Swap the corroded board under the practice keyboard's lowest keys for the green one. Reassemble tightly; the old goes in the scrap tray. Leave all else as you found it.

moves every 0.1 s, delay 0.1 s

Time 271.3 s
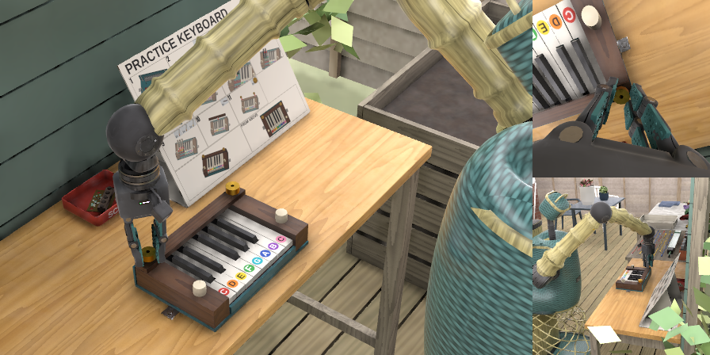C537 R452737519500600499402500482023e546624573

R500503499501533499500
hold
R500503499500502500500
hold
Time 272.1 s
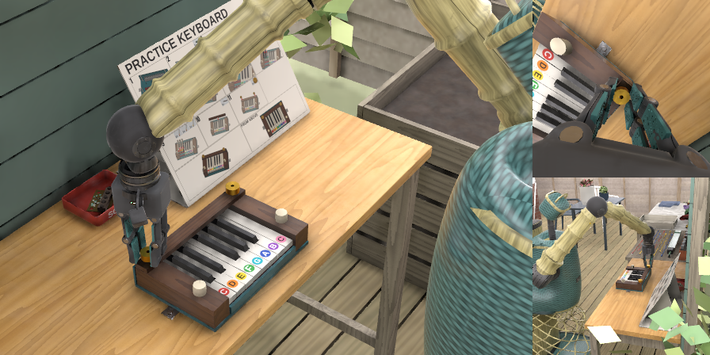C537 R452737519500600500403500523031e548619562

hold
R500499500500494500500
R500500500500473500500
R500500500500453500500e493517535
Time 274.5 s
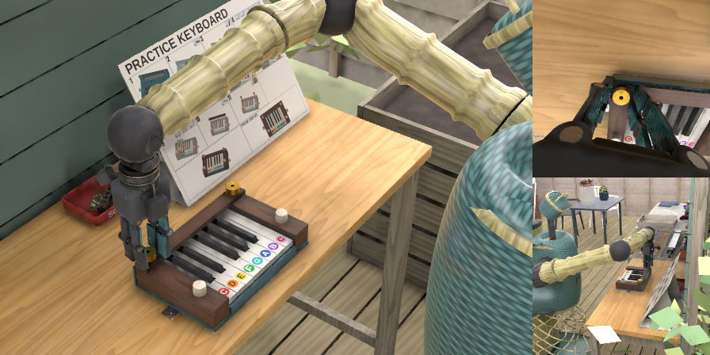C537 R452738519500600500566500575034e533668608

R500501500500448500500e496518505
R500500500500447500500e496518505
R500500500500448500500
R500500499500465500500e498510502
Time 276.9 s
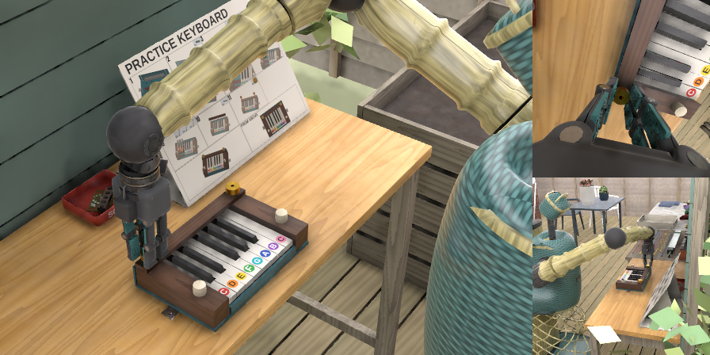C537 R452738519500600500575500434023e537653601

R500501499500556499500
R500501499500555499500e506476481
R500501499500556499500e507477481
R500501499500557499500e507476477
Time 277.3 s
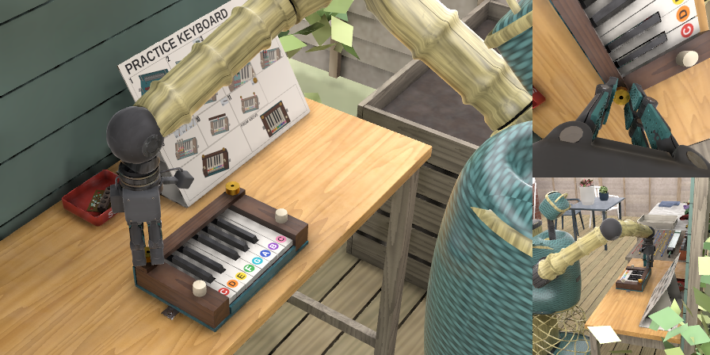C537 R452738519500600500503500400023e540643594

R500501499500558499500e508475474
R500501499500559500500e508474471
R500501499500559500500
R500501499500558499500e507476465
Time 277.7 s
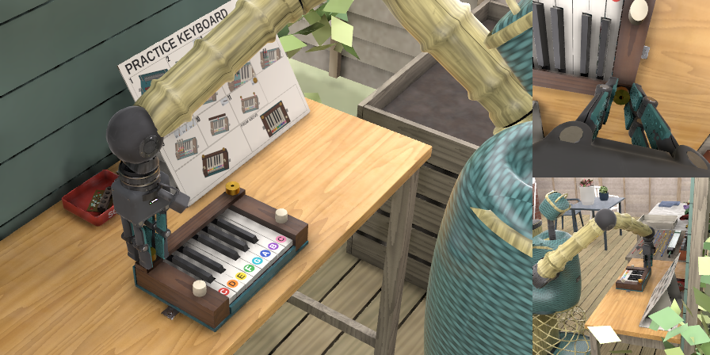C537 R452738519500600500425500434023e543632583

R500501499500558499500e507478464
R500502499500557499500e507479461
R500502499501545499500e506484467
R500501499501523500500
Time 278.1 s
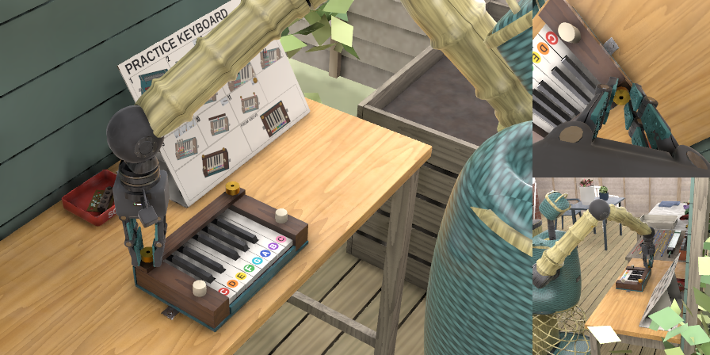C537 R452738519500600499401500512023e547622568

hold
hold
R500501499500499500511
hold
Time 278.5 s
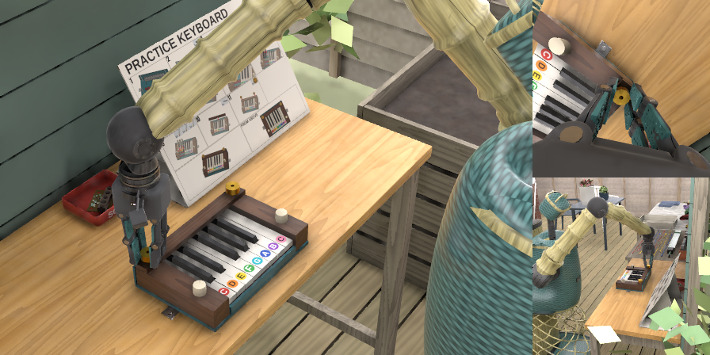C537 R452738519500600500403500524026e548620564

hold
hold
R500500500500496500500
R500500500500476500500e496509518
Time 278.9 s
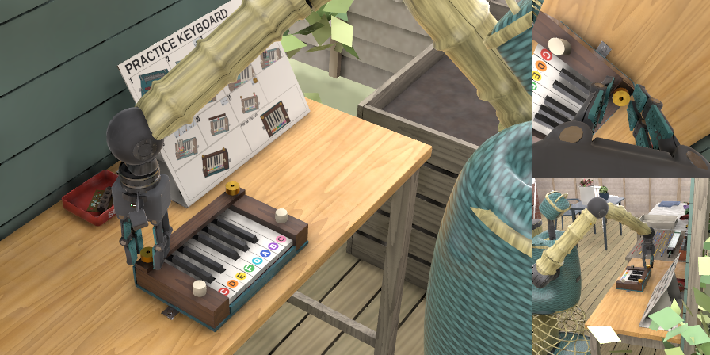C537 R452738519500600500402500521034e547620564

R500500500500454500500
R500500501500444500500e492522539
R500500500500441500500
R500500500500442500500e491526535
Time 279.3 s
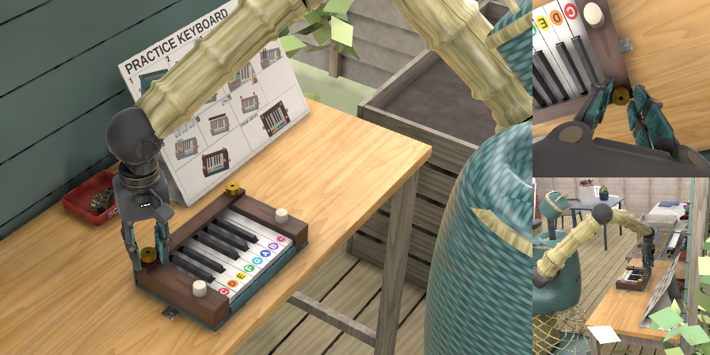C537 R452738519500600500410500457034e545626575

R500500499500443501500
R500500500500442501500e492527531
R501500500500442500500
R500500500500443500500e492528524
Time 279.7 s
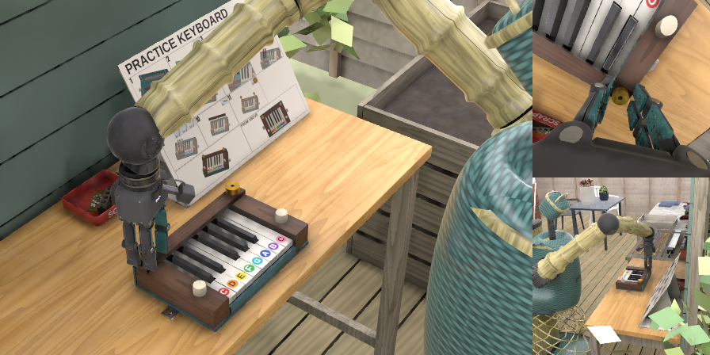C537 R452738519500600500475500403034e541637589

R500500500500444500500
R500500500500445500500e493526519
R500500500500445501500
R500501500500445501500e493525516
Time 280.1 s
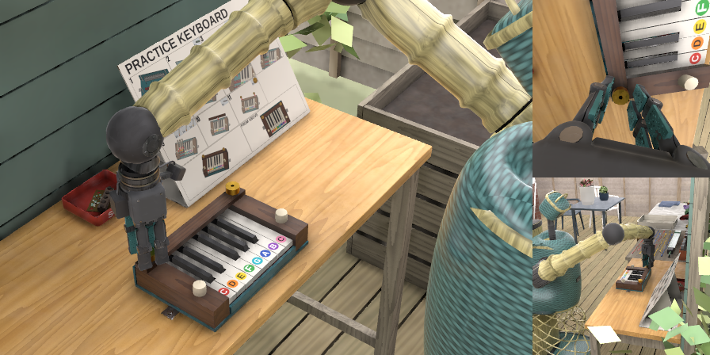C537 R452738519500600500555500417034e538648598

R500500500500445500500
R500500499500445500500e493524511
R500500499500447501500e494523510
R500500500500447501500e495522510
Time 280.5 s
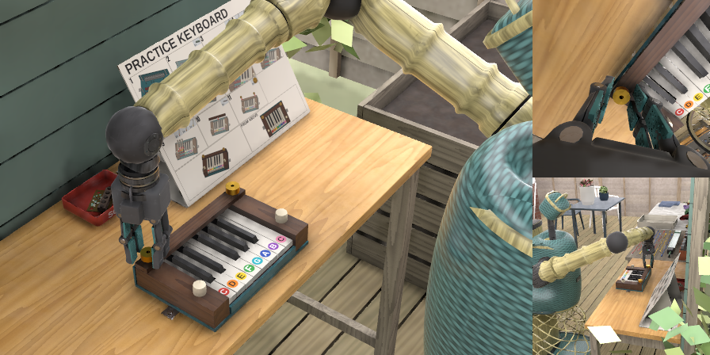C537 R452738519500600500599500483034e536658604

R500500501500447500500e495520508
R500500500500447500500e495520507
R500500500501447501500e495520506
R500500500501448501500
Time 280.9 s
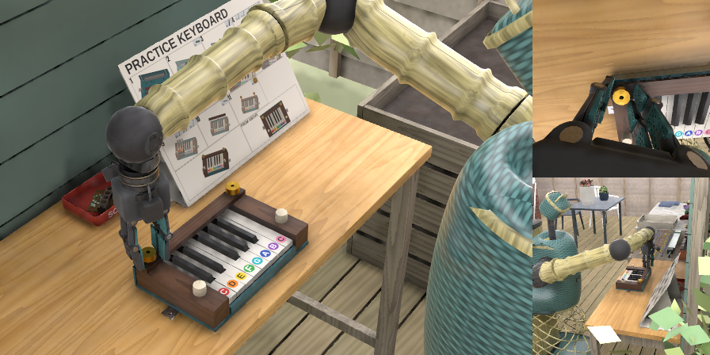C537 R452738519500600500575500567034e533670609

R500500499500448500500e496516504
R500500499500447500500e496517504
R500500500500447500500e496518504
R501500500500448500500
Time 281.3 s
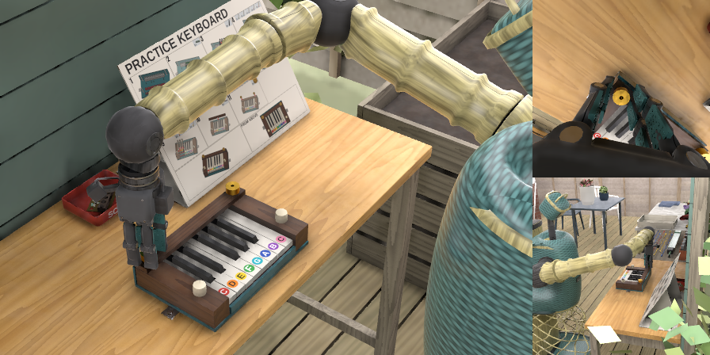C537 R452738519500600500506500600034e531677611

R500500500500463500500e498510502
R500501500500484500466
hold
hold
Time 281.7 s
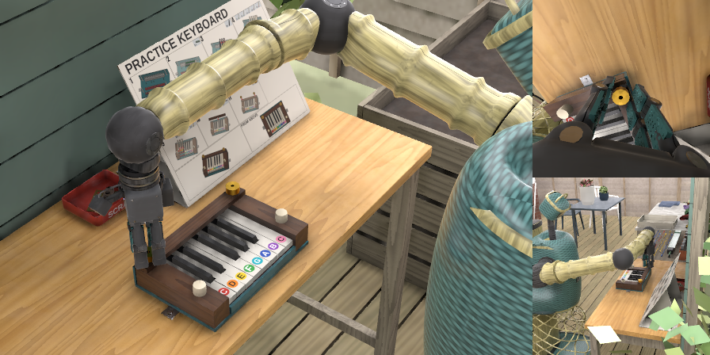C537 R452738519501600500472501596025e531679611

hold
hold
R500499500500516500500
R500499500500537500500e502489498
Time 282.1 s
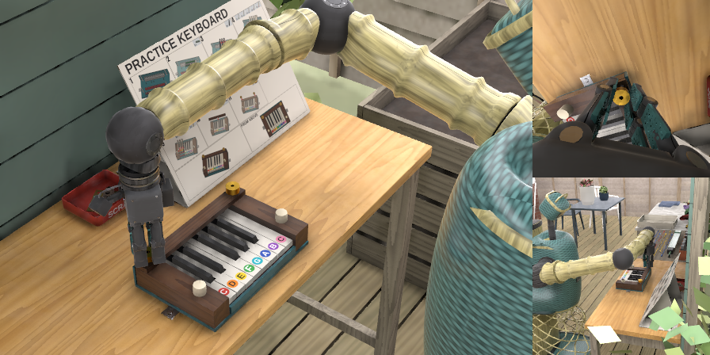C537 R452738519500600500475500597023e531679611

R500499500500549500500e502488497
R500499500500553500500
R500499500500554500500e503484495
R500499500500553499500
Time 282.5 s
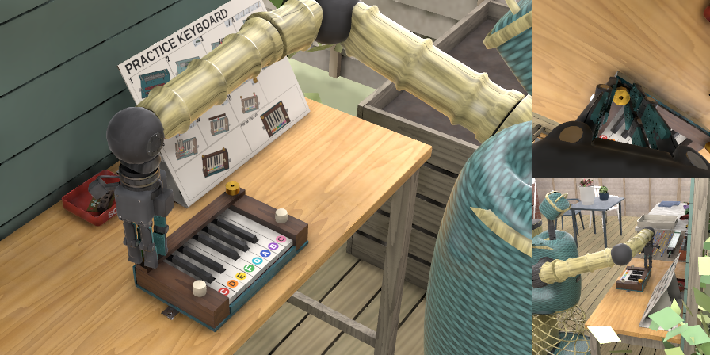C537 R452738519500600500554500584023e533672610

R500500500500553499500e504482494
R500500500500553500500e504482494
R500500500500553500500
R500500500500553499500e504480491
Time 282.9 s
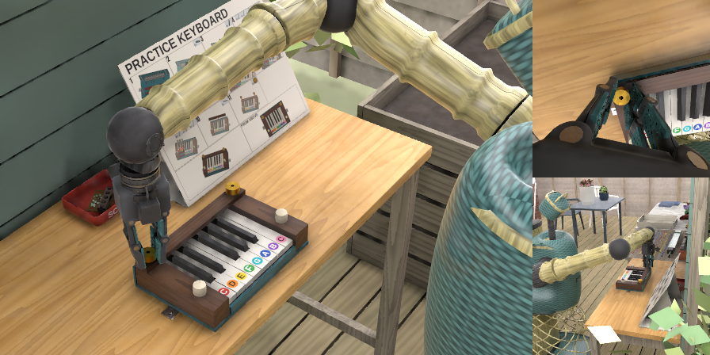C537 R452738519500600500595500531023e534666608

R500500499500553499500e504481491
R500500499500553499500e504480489
R500500499500554499500e505479489
R500500499500555499500
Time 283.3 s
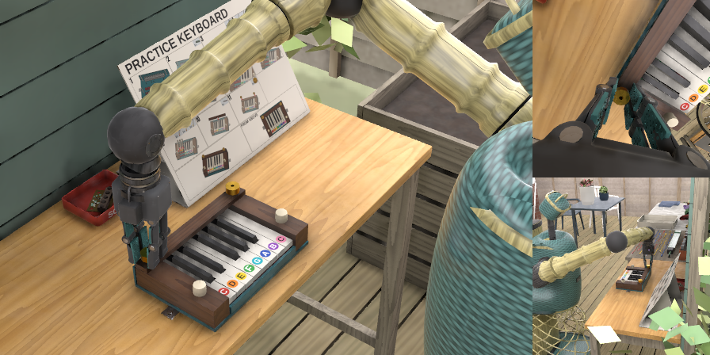C537 R452738519500600500583500444023e537655603

R500500499500555499500e505477485
R500500499500556499500
R500500499500555499500e506477482
R500500499500556499500
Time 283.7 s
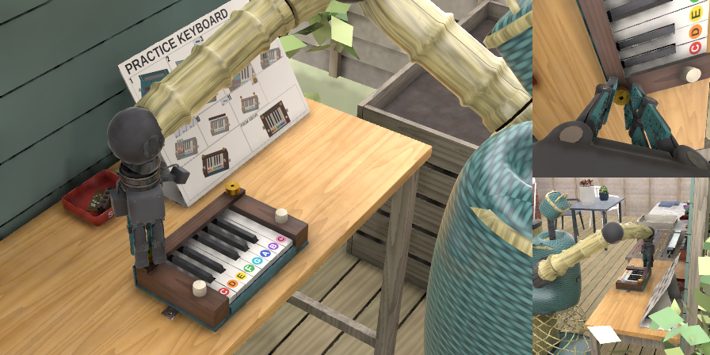C537 R452738519500600500524500403023e539647597

R500500499500556499500e506475478
R500500499500558499500
R500501499500558499500e507475473
R500501499500558499500
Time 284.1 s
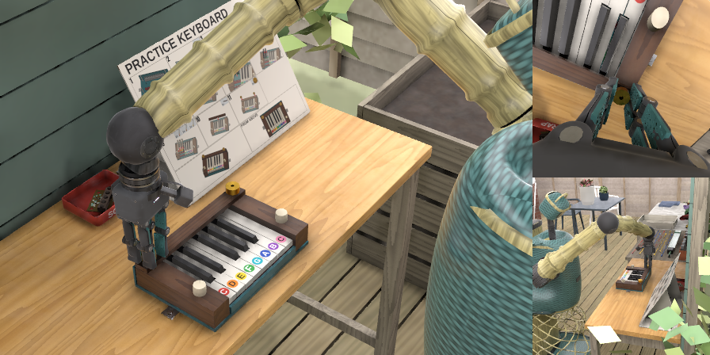C537 R452738519500600500443500418023e542635587

R500501499500558499500e508476467
R500501499501558499500e508477465
R500501499501558499500
R500501499501548499500e506483466
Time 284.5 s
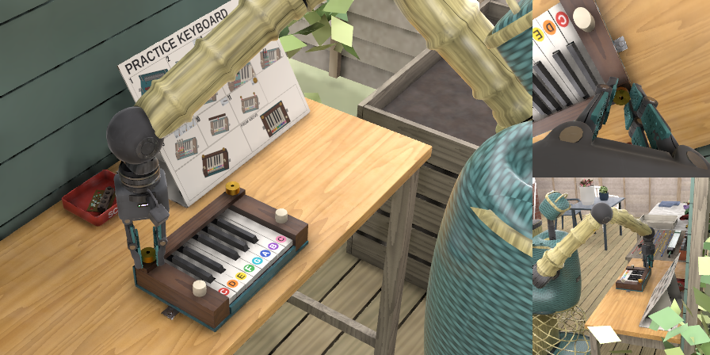C537 R452738519500600499400500502023e546623570

R500501499501524500500
R500501499500507500500
hold
hold
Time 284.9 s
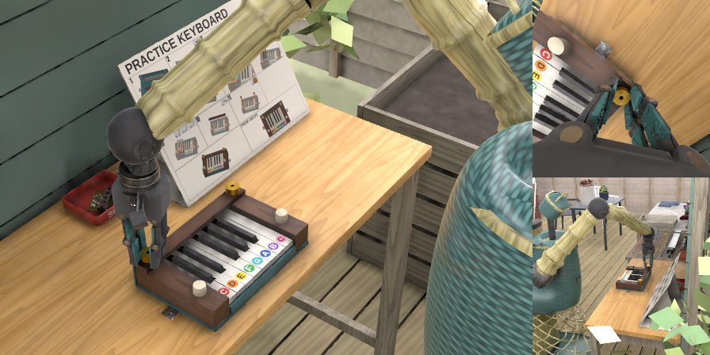C537 R452738519500600500403500524023e547621565

R500501499500499500511
hold
hold
hold
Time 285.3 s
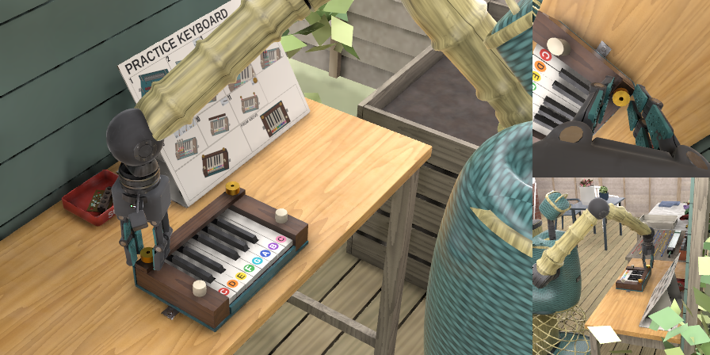C537 R452738519500600500403500523034e547621565

R500499500500489500500
R500499500500466500500e495512524
R500500500500448500500
R500500501500443500500e491524538
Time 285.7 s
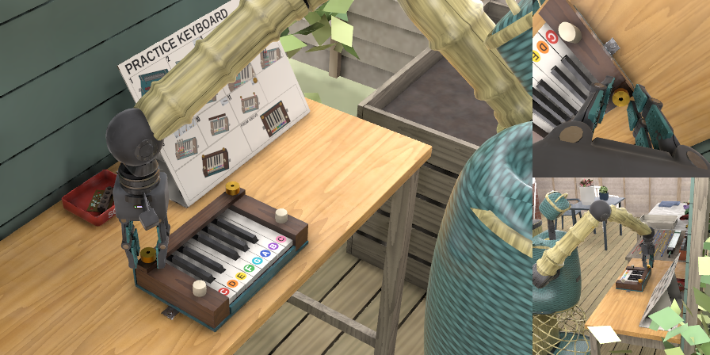C537 R452738519500600500402500480034e545625573

R500500500500442500500
R500500500500442500500e492527534
R500500500500442501500
R500500500500442500500e492527528
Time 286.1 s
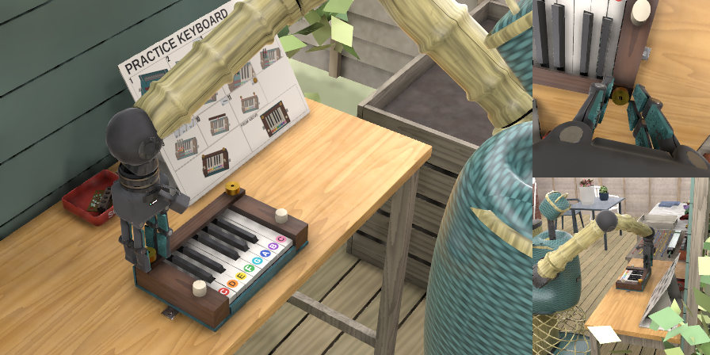C537 R452738519500600500453500412034e542636588

R500500500500443500500
R500501500500444500500e493527522
R500500500500444500500
R500500500500445500500e493526518
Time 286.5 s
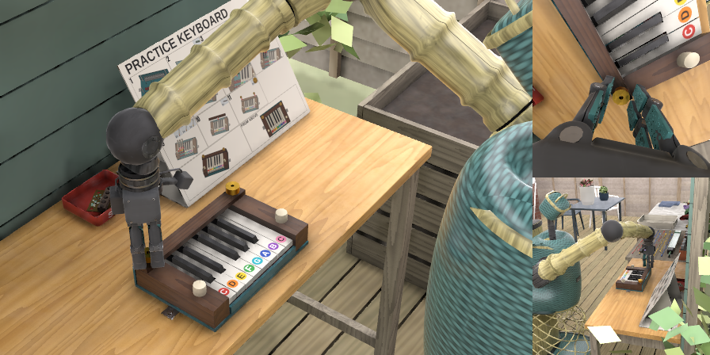C537 R452738519500600500535500406034e538647597

R500500499500445500500
R500501500500445500500e494525515
R500500500500445501500
R500500500500446501500e495523512
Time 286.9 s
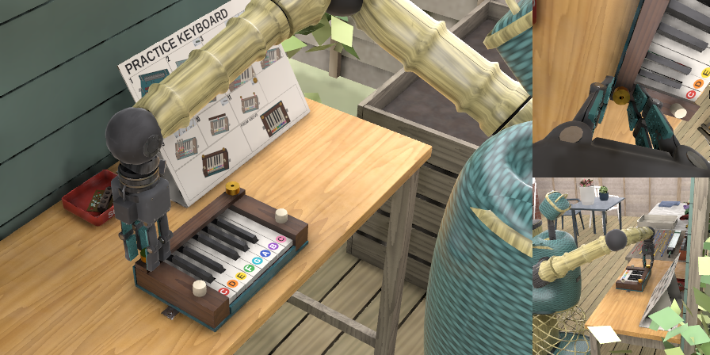C537 R452738519500600500588500453034e536656602

R501500499500447500500
R500500499500448500500e495521508
R500500500500447500500
R500501501500447500500e495520507
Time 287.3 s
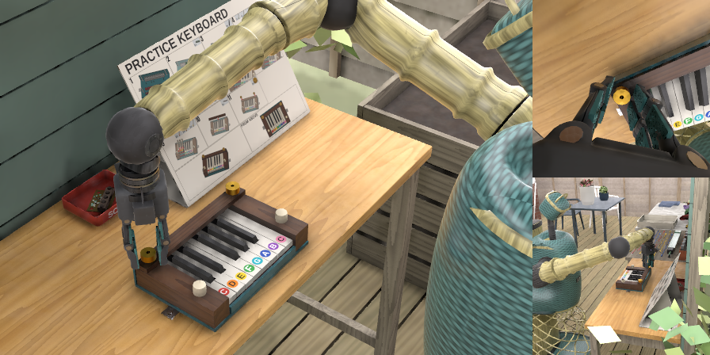C537 R452738519500600500595500530034e534665607

R500500500500447501500e495520507
R500500500500447501500e496519506
R501500500500447500500
R500500499500447500500e496516503
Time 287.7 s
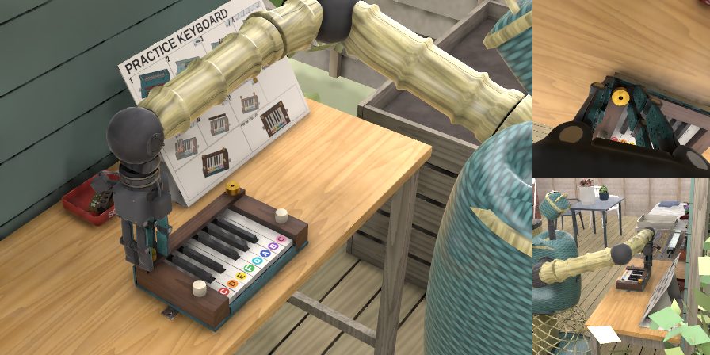C537 R452738519500600500545500589034e532673610

R500500499500448500500e496517503
R500500500500452501500
R500500500501471501500e498508501
R500499499501490500466
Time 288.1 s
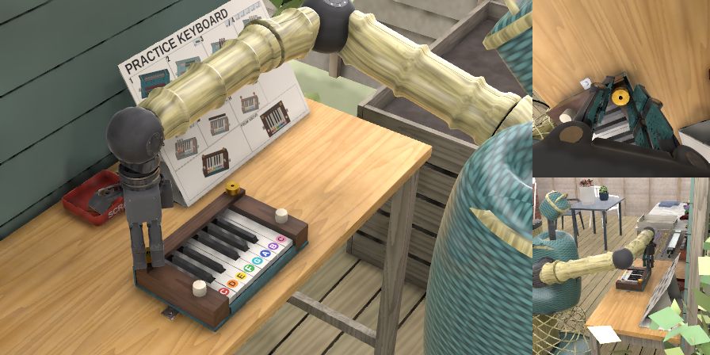C537 R452738519500600500475500597034e531679611

hold
hold
hold
R500500500500505500500
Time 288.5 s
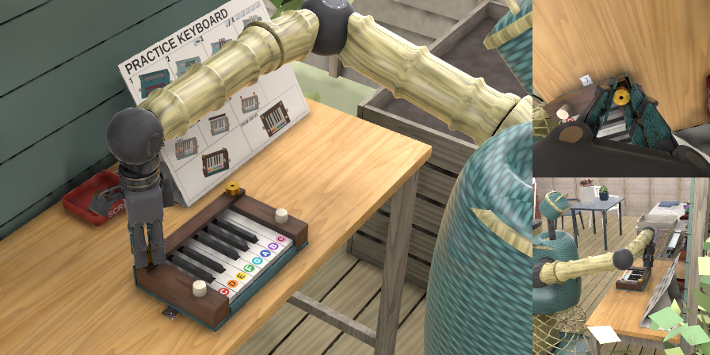C537 R452738519500600500472500596023e531680611

R500500500500524500500
R500500500500543500500e503489499
R500500500500552500500
R500500500500553500500e504485497
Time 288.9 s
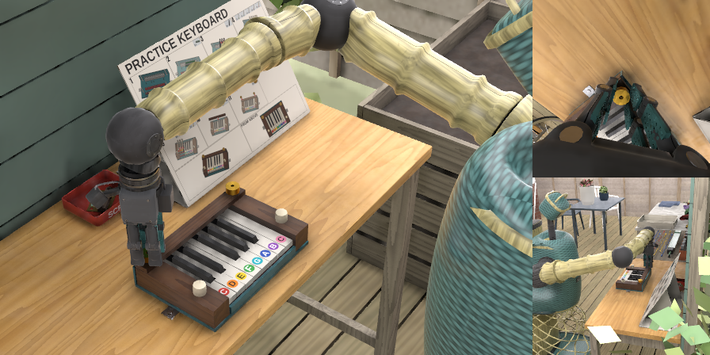C537 R452738519500600500515500599023e531677610

R500500500500553500500
R500500500500553500500e504484496
R500500500500553500500
R500501500500553500500e504482494
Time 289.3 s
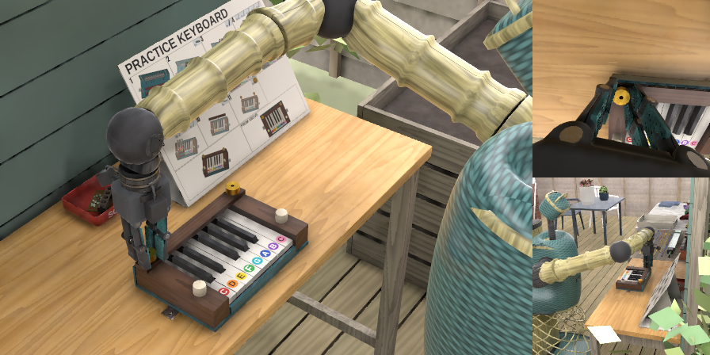C537 R452738519500600500581500559023e533670609

R500501500500553500500e504483494
R500501499500553500500e504482493
R500501499500553500500
R500501499500554499500e505479490
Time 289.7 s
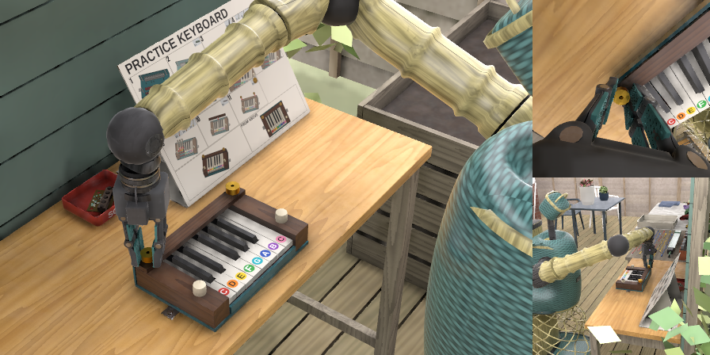C537 R452738519500600500599500483023e535662606

R500501499500555499500
R500501499500556499500e505479487
R500501499500556499500
R500501499500555499500e506477484
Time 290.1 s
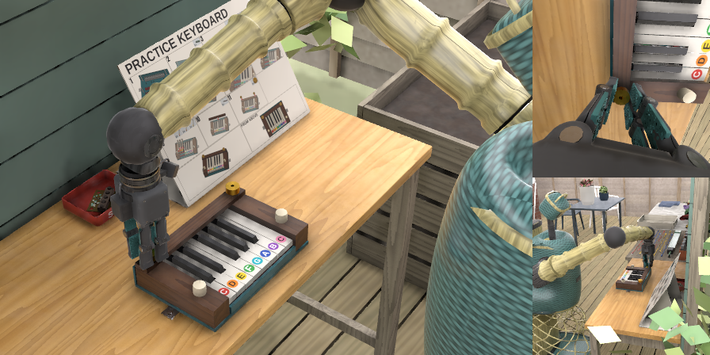C537 R452738519500600500554500416023e537652601

R500501499500555499500e506478483
R500501499500556499500e506476480
R500501499500557499500e507474477
R500501499500558499500e507474475
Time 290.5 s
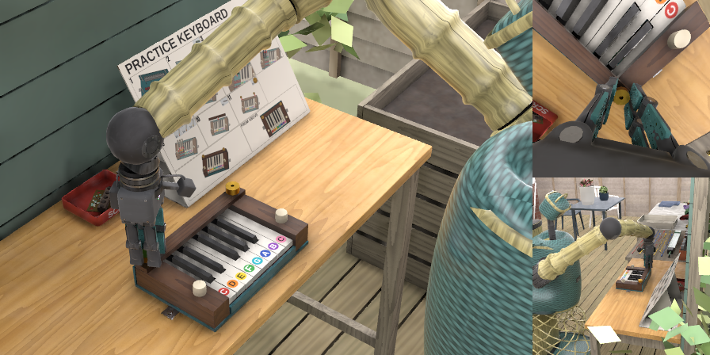C537 R452738519500600500465500406023e541639591

R500502499500559499500e507474472
R500502499500558499500e508474469
R500502499501557499500e508476466
R500502499501558499500e507477463
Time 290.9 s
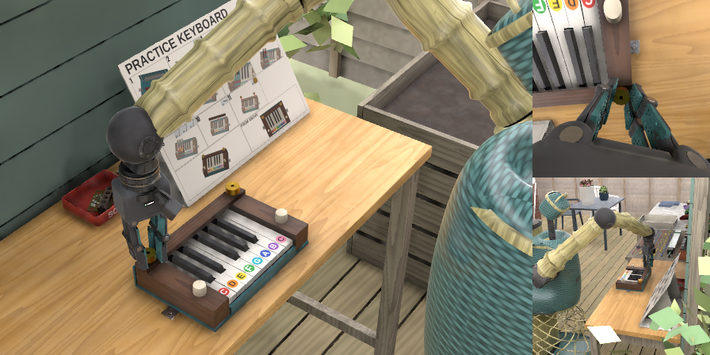C537 R452738519500600499410500457023e543630582

R500502499501556499500
R500502499501539499500e504486472
R500502499501516500500
R500502499500503500500
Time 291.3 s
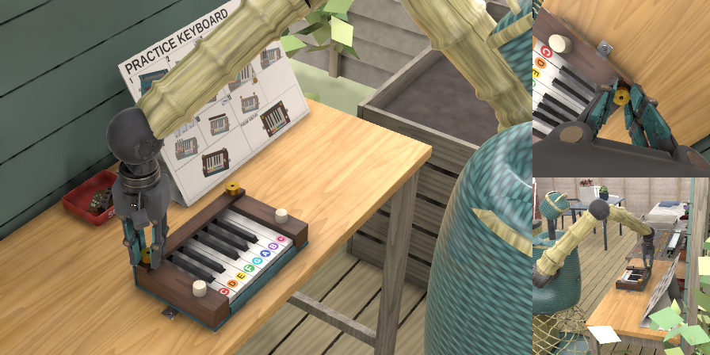C537 R452738519500600500403500522023e547622568

hold
R500502499500499500511
hold
hold
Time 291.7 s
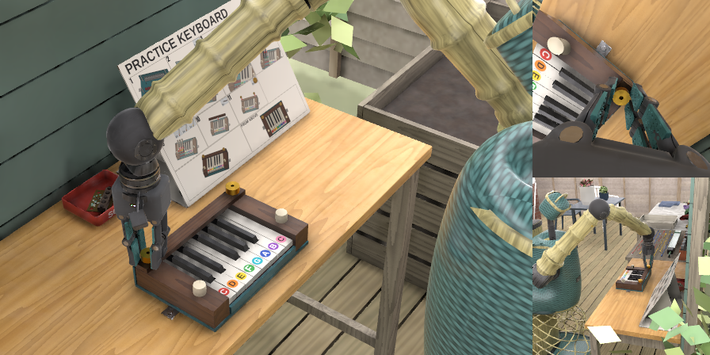C537 R452738519500600500403500523033e547622567

R500499500500500500500
R500499500500498500500
R500500499500480500500
R500500499500458500500e494516529
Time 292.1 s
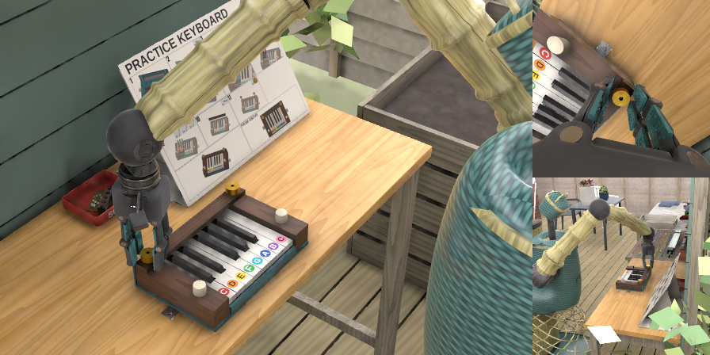C537 R452739519500600500402500519034e546622567

R500500501500445500500
R500499501500442500500e492525537
R500499499500441501500
R500500500500442501500e492527532
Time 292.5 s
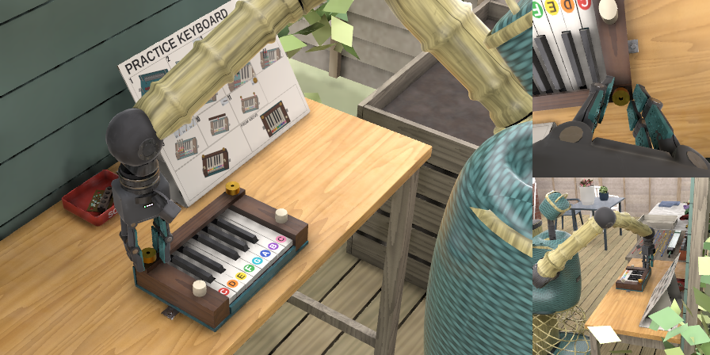C537 R452738519500600500425500433034e543633584

R500501500500442500500
R500501500500442500500e491528526
R500500500500443500500
R500500500500444500500e493527521
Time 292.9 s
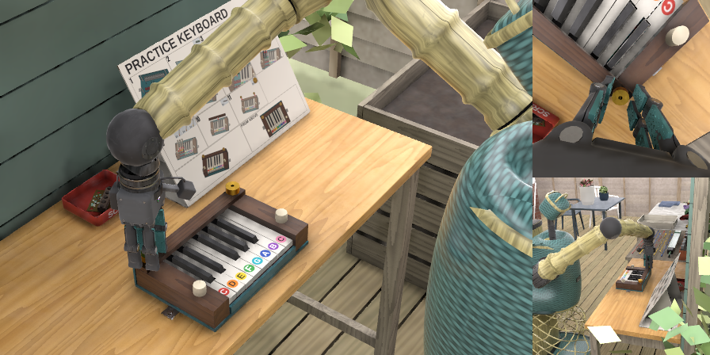C537 R452739519500600500492500400034e540641593

R500500500500445500500
R500500500500445500500e494526517
R500500500500445501500
R500501500500446501500e494524513
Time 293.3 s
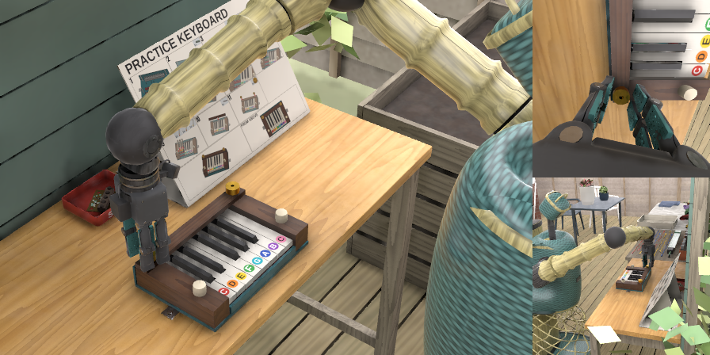C537 R452738519500600500575500434034e537655602

R500500499500447500500
R500500499500447500500e494522509
R500500500500447501500e495521509
R501500501500448500500e495520508
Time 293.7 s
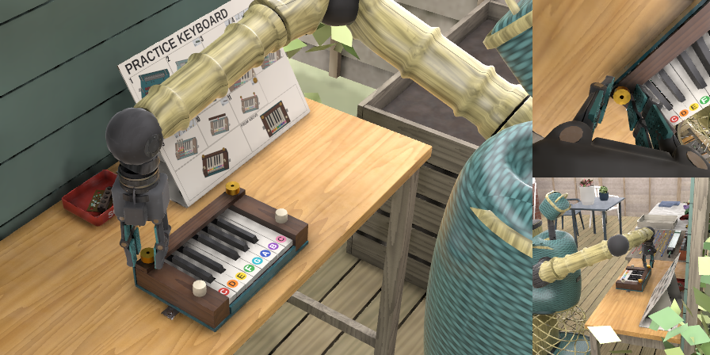C537 R452739519500600499600500507034e534664607

R501500500501447500500e495519506
R500500499500447501500
R500501500500447501500e496518505
R500500500500447500500e496519505
